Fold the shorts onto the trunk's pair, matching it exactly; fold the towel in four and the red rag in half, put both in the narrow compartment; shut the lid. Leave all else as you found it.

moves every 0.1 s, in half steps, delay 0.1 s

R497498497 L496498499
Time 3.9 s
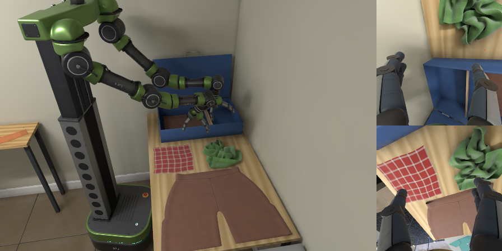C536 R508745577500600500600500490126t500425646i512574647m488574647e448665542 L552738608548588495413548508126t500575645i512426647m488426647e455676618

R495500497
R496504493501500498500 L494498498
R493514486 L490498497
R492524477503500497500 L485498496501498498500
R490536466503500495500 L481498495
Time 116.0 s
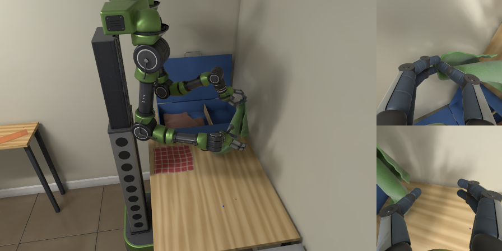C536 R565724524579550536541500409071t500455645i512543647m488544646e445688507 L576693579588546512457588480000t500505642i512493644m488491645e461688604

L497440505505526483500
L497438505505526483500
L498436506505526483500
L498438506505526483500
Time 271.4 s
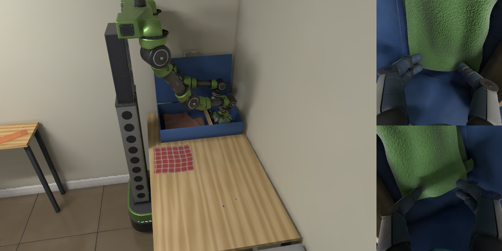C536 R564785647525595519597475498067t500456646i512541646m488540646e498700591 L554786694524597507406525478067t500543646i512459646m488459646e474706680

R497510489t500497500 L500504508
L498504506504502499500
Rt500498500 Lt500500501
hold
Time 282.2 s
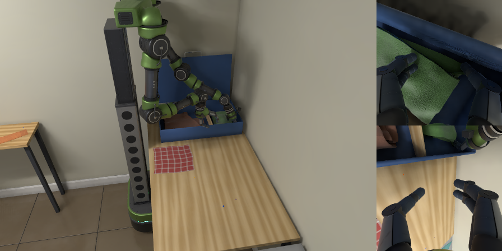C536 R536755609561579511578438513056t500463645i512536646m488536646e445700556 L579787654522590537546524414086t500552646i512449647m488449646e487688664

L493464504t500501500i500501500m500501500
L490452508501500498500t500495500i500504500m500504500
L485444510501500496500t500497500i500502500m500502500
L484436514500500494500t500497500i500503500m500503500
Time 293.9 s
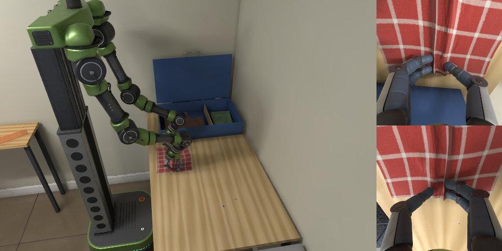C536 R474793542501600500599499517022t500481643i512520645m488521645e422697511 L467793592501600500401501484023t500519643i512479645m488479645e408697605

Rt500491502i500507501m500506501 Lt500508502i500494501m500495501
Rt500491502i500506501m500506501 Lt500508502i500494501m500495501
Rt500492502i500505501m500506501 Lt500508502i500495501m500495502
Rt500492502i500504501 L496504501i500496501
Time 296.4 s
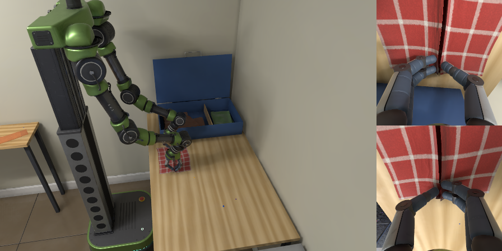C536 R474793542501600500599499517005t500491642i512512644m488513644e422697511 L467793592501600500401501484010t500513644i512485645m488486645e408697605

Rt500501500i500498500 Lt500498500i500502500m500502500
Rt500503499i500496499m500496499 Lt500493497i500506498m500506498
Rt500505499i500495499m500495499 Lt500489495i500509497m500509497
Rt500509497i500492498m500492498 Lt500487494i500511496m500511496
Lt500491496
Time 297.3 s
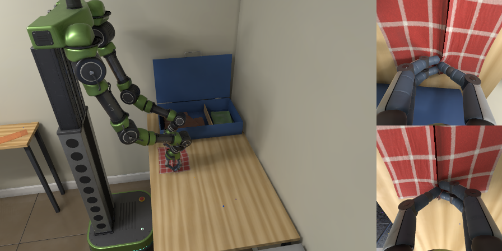C536 R474793542501600500599499517000t500494642i512508644m488508644e422697511 L467793592501600500401501484000t500505641i512492643m488492643e408697605

Rt500516491i500486494m500487494 Lt500485493i500513495
Rt500517491i500485493m500486494 Lt500485492
Li500513494m500513494
Lt500484491i500514494m500514494
hold
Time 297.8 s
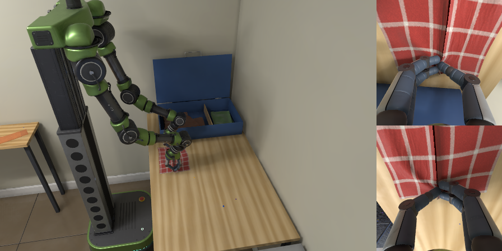C536 R474793542501600500599499517000t500495642i512507644m488507644e422697511 L467793592501600500401501484000t500505641i512493644m488493644e408697605

Rt500517490i500485493
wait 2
R499496498501500498500 L498496501501500498500
R497490497501500496500 L498488501501500496500
R497478497500500492500 L498478501502500492500m500514493
R497466497501500488500 L498466501503500488500
R497458497502500484500m500486493 L496458501502500484500
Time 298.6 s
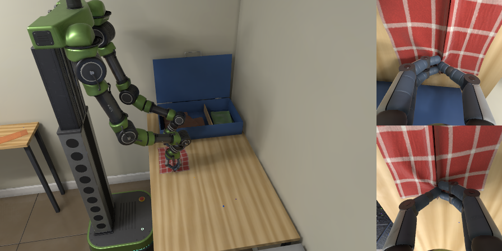C536 R474791542503600501599497517000t500496642i512507644m488507644e420698510 L467791592503600500401503484000t500505641i512494644m488493644e406697605

R496454499503500482500 L496454501503500482500
R497452497503500480500 L496452501503500480500
R497450497504500478500 L496450501504500478500
R499448498505500472500 L496448501505500474500
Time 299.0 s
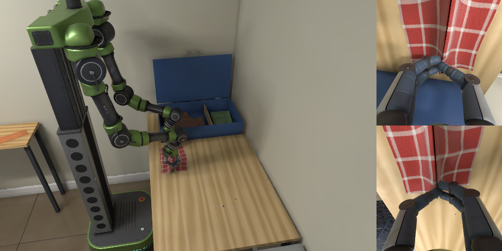C536 R474784542513599502598487517000t500496642i512507644m488507644e412700507 L467784592513599502402513484000t500505641i512494644m488493644e397699606

R499444498504500470500 L496446501506500470500
R498442499505500466500 L496442501507500467500
R499438498505500464500 L496440501507500465500
R499438498505500464500 L496438501507500465500
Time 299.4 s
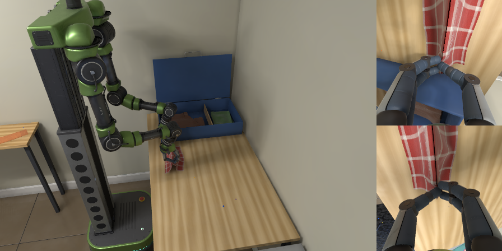C536 R474776542528596505594471516000t500496642i512506644m488507644e402701502 L467776592528596504405528484000t500505641i512494644m488493644e386701608

R499438498505500464500 L498438501507498465500
R501438498505500466500 L498436501505498466500
R502438501506500469500 L499436504505500466500
R501436502506500469500 L499436504506500469500
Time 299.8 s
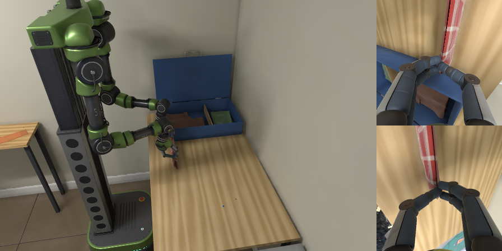C536 R475766542545589508588454515000t500496642i512506644m488507644e393701496 L467766592545589507412546485000t500505641i512494644m488493644e375701610

R501436502506500469500 L500436506506500469500
R500434506504502468500 L500436508506500470500
R502436507504500470500m500486494 L499436510506500470500
R502438509505500472500 L501438513506500470500
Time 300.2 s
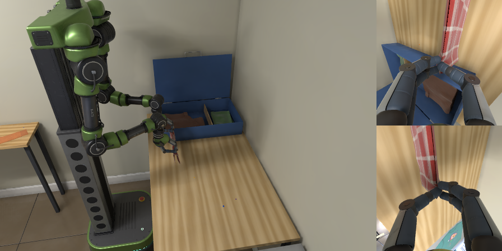C536 R476755543561579510578438513000t500496642i512506644m488506644e385700490 L468755593560579510422561487000t500505641i512495644m488494644e365700613

R503442513505500472500 L500442515505500472500
R501446521505500474500 L498446524505500474500
R500448531505500474500 L498448532504500476500t500484491
R497454543504500478500 L494454546504500478500
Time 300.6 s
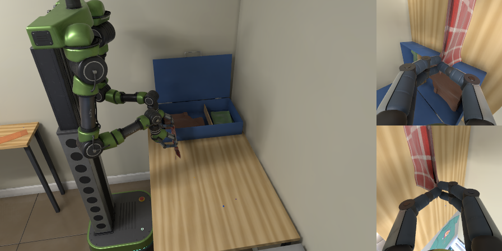C536 R477747545570571512570429512000t500496642i512506644m488506644e383699487 L468747595570571511430571488000t500505641i512495644m488494644e360699615

R496460553503500480500 L493460556503500480500
R494470562502500486500 L491470564
R494478571503500490500 L492478570503498490500
R492486578502500494500 L490486578502498492500
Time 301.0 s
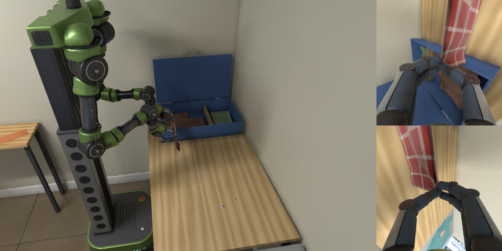C536 R476741554577563513562422511000t500496642i512506644m488506644e385699486 L468741604576563512437577489000t500505641i512495644m488494644e352697614

R491490582501500496500 L491490582
R489492582501500496500 L490492584
R490492578 L490492578501500496500
R491492564 L491494564
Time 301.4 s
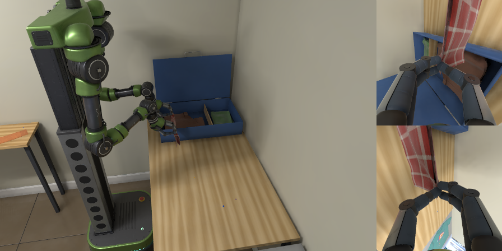C536 R475740566578561513560421510000t500496642i512506644m488506644e391700490 L467740617578561513440579489000t500505641i512495644m488494644e348695608

R494494548501500498500 L494496548
L495498528
R497498512 L496498514
hold
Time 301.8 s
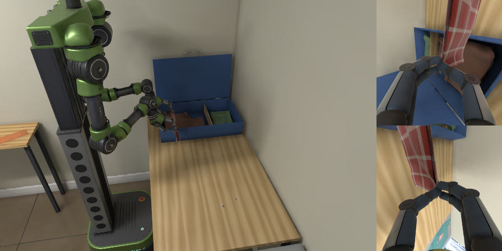C536 R474739574579560513559420510000t500496642i512506644m488506644e396701496 L466739624579560513440580490000t500505641i512495644m488494644e348695602

hold
hold
hold
hold
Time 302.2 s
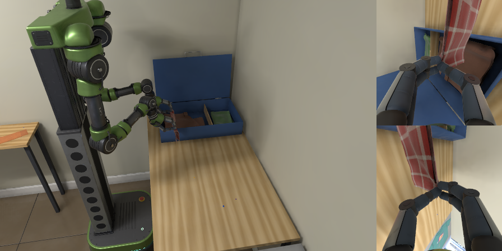C536 R474739574579560513559420510000t500496642i512506644m488506644e396701496 L466739625579560513440580490000t500505641i512495644m488494644e348695602

hold
hold
hold
hold
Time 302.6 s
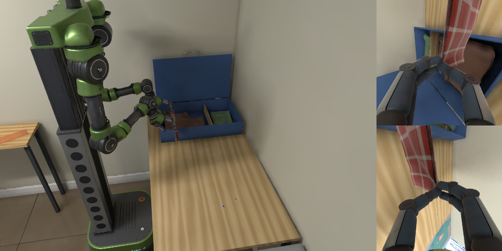C536 R474739574579560513559420510000t500496642i512506644m488506644e396701496 L466739625579560513440580490000t500505641i512495644m488494644e348695602

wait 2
B503502500
B509507500
B518514500
B527521500
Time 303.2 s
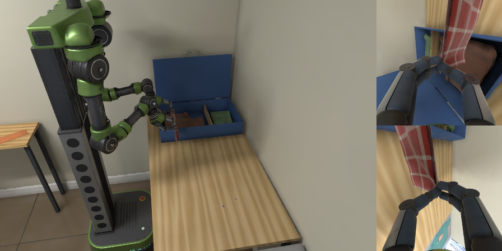C536 R475738576579560514559420510000t500496642i512506644m488506644e397701497 L467738626579560513441580490000t500505641i512495644m488494644e349695603

B536528501
B542533501
B548538501
B552540501
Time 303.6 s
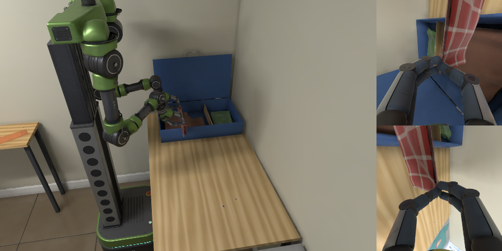C536 R489739590579560514559420510000t500496642i512506644m488506644e409701510 L480739640579560513441580490000t500505641i512495644m488494644e361695616

B555543501
B555543501
B555544500
B554542501
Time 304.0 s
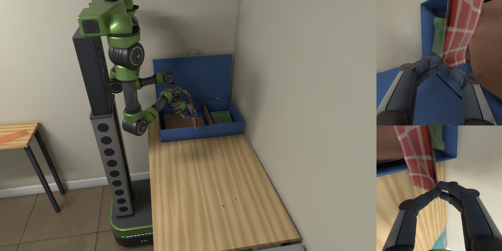C536 R508739612579560514559420510000t500496642i512506644m488506644e428701530 L499739662579560513441580489000t500505641i512495644m488494644e379695636

B552540501
B547536501
B541532500
B533526500
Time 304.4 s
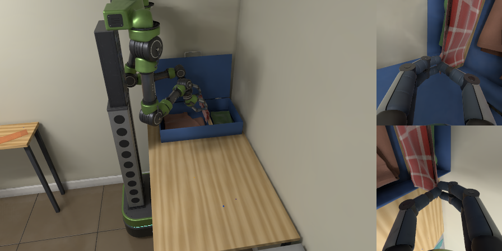C536 R526739632579560514559420510000t500496642i512506644m488506644e446701550 L517739682578561513440580489000t500505641i512495644m488494644e397695656

B525520500
B517513501
hold
hold
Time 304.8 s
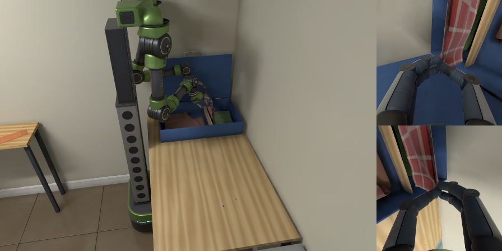C536 R534739641579560514559420511000t500496642i512506644m488506644e455701560 L525739691578560513441580489000t500505641i512495644m488494644e406695667

hold
hold
hold
R503502503
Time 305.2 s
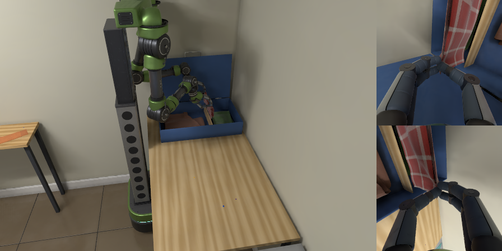C536 R533739640579560514559420510000t500496642i512506644m488506644e456701561 L524739690579560514441580489000t500505641i512495644m488494644e407695667

hold
hold
hold
hold
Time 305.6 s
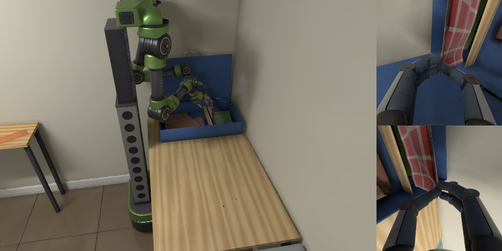C536 R534739641579560514559420510000t500496642i512506644m488506644e456701561 L525739691578560513440580489000t500505641i512495644m488494644e407695667

hold
hold
R500500500 L500500500
R510500501 L510500501
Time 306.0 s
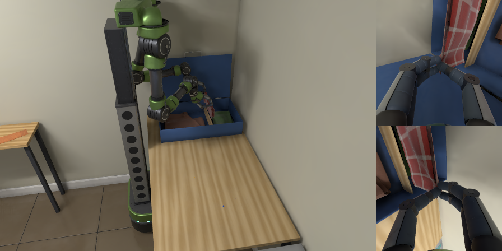C536 R534739640579560514559420510000t500496642i512506644m488506644e456701561 L525739690579560514441580489000t500505641i512495644m488494644e407695667

R522502502 L522502502
R544504505499500502500 L546504506
R564506509 L566506509499500502500
R586508510 L588508513
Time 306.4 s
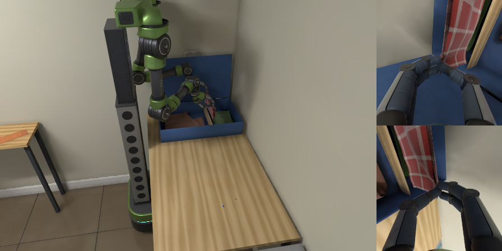C536 R538739641578560514559420511000t500496642i512506644m488506644e457701563 L529739691579560514441580489000t500505641i512495644m488494644e410696668

R600512514499502504500 L601510516501502504500
R608514514 L607512516501502504500
R608514514498502506500 L609514516501502504500
R600516512 L600516514498500506500
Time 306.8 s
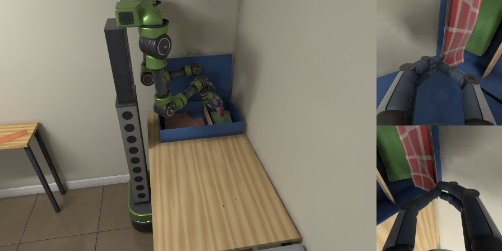C536 R553742643577562513561421510000t500496642i512506644m488506644e464701571 L545741693577562513439578490000t500505641i512495644m488494644e425700671

R590516511500500506500 L592516514498500506500
R578522508500500506500 L580520511498500508500
R571526506499500510500 L570524510499500510500
R562534506499500512500 L564532509499500512500
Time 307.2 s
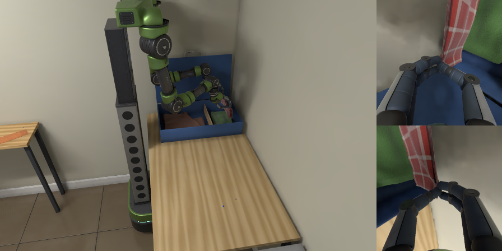C536 R569745645575565513564424511000t500496642i512506644m488506644e476698581 L561745696575565512436576489000t500505641i512495644m488494644e446701675

R558538507498500514500 L558538509498500514500
R546542506496500515500 L546544506498500516500
R534544503496500515500 L534546505498500516500
R520544501496500514500 L518546503498500514500
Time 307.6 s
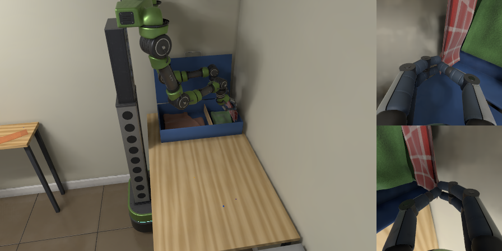C536 R577751647570570512569429511000t500496642i512506644m488506644e483695586 L569751697570570512430571489000t500504641i512495644m488494644e455700677

R508544500498500514500 L508544502499500512500
R501544498499500512500 L500542500497500512500
R497542497499500512500 L496542499497500512500
R495540497499500510500 L496540499497500512500
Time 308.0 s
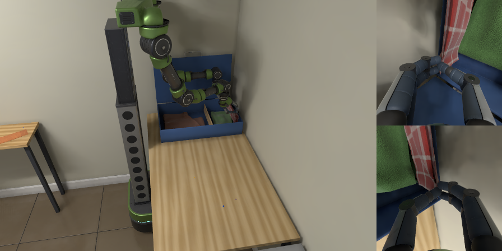C536 R579759647564576511575435512000t500496642i512506644m488506644e489692590 L571759697564576511425565488000t500504641i512495644m488494644e463698678

R494536498499500510500 L494536498499500510500
R488530497498500508500 L488530499500500508500
R479524494498500508500 L478522496500500506500t500484491
R469518494498500508500 L469518494498500506500
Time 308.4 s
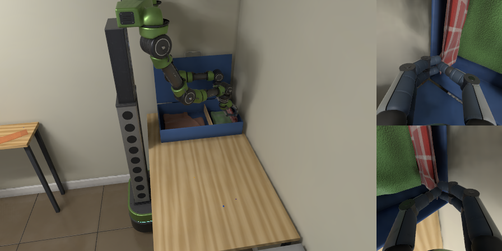C536 R579764647561579510578438513000t500496642i512506644m488506644e491691591 L570764697561579510422562487000t500504641i512495644m488494644e465697678

R461516492 L460516494498500506500
R459516491498500508500 L458516493498500508500
R459520491498500508500 L458520493500500508500
R461522492499500510500 L460522494499500510500
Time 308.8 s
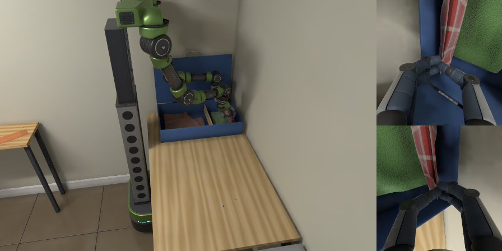C536 R573767646558581509580441513000t500496642i512506644m488506644e490692590 L565767696558581509420559487000t500504641i512495644m488494644e463698678

R463524492499500510500 L462524494499498510500
R465524493499500510500 L464524495499498512500
R465524493497500512500 L465524493499500512500
R465524493497500512500 L465524493499500512500
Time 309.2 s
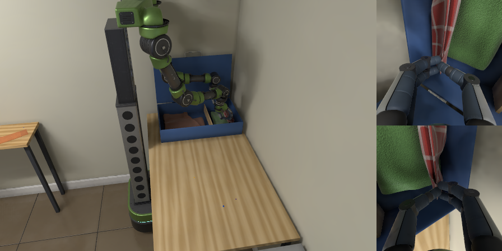C536 R568771645554584509583446513000t500496642i512506644m488506644e488693589 L560771695553584509417554486000t500504641i512495644m488494644e461698678

R465526493496500514500 L465526493497500512500
R467528491498500514500 L466528495496500514500
R467530491498500516500 L468530496498500516500
R469532492497500518500 L470532494497500518500
